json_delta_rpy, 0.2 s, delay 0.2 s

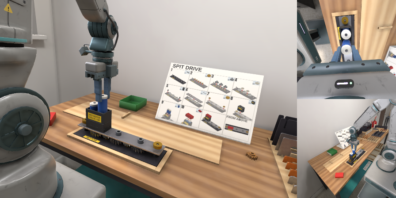R 391 65 1019, 1 0 -100, 100 0 1, 32. Base. Camera -69 -311 1220, 87 38 -32, 43 -90 9

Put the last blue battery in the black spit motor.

{"arm": {"position": {"x": 0.6, "y": 0.3, "z": -5.0}, "grip": 0.21}}
